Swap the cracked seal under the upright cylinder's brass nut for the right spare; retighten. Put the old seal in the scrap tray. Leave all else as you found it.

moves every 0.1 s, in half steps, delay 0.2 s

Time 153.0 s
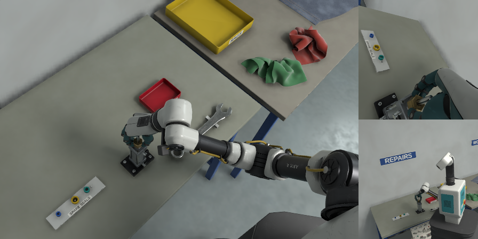C559 R495752371500600501400500497020t517529624i523563624m506565624r490541558l479540553e590732360

R499496501499392501500
R499496501497392500500
R497494500497410500500t499507498i500497499m500497499
R499496499499450501500t500499500i500500499m500499500
R499496499500484500500t500498500i500502500m500502500
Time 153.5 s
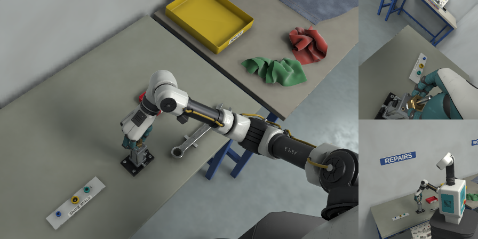C559 R495752371500600500443500418020t517529624i524564625m506565624r490542557l478541551e576722366

Rt499496500i500504500m500504500
R499496499500526500500i500504500m500505500
R501496499500568500500m500503500
R504496498500598500500t499499500
R504496496500608500500m500501500r500499501l500499501
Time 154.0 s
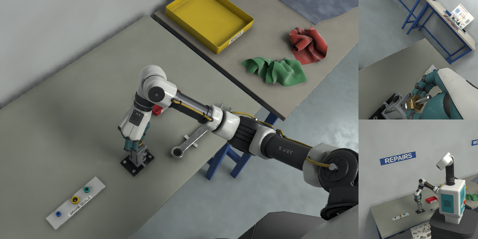C559 R494752371500600500444500417029t517524624i524568625m507569625r490542557l478541551e579723367

R503496494501608501500t499499500i500502500r500500503l500500503
R500496494501606501500t499498501i500502501m500502501r500499503l500499503
R500498494501604501500i500502501r500499507
R500498497500604500500l501498504
R500498497500606500500t499500500i500501500
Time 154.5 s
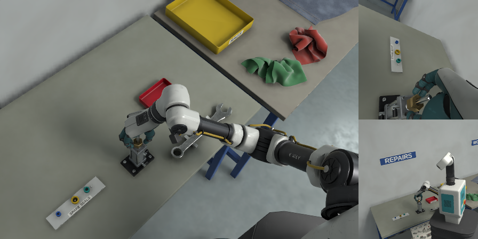C559 R494751371500600500400500497033t516523624i524571625m507571625r490541560l478540554e590735356

R500498497501608499500r500500502
R501498496503610497500l500500502
R501498496503616497500t500506500i500495500m500494500l500500502
R501498496501622499500
R498498496501616499500i500495500m500494500
